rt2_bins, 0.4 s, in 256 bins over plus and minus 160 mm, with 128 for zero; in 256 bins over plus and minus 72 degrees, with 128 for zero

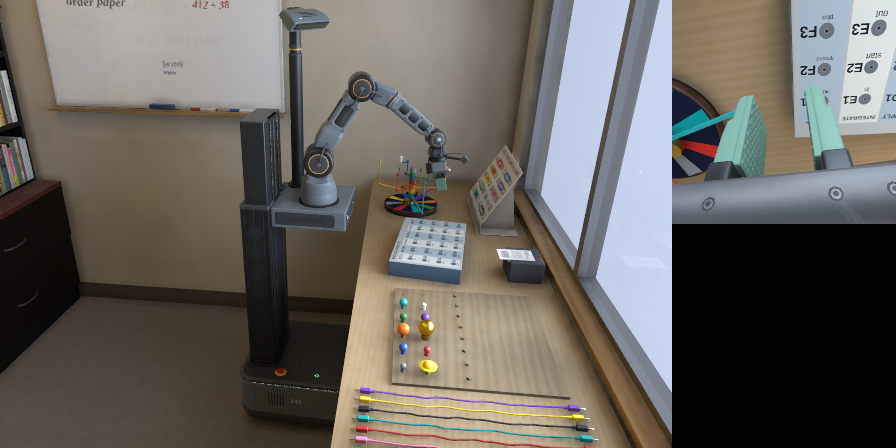R 526 66 200, 18 -4 -98, 3 -100 5, 32. Base. Camera 423 -1931 896, -14 90 -40, 99 15 1

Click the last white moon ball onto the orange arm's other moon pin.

0 121 38 111 126 125 104 169 128 128 128
